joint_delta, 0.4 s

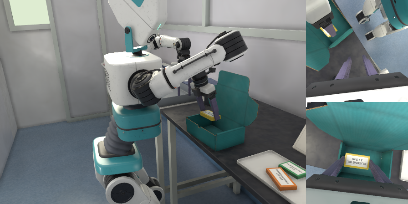R joints 119 21 -112 123 -91 66 90, 396 -40 106, 30 5 -95, 19 -98 0, 94. L joints 114 43 -96 124 -70 89 -30, 340 148 164, 0 0 -100, -94 35 0, 44. Torso joints 301. Base. Camera -151 -1085 575, 24 92 -32, 96 -27 -5

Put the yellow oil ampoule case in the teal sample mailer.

R426456436488385460580490 L500501500500500500500500 B500500500
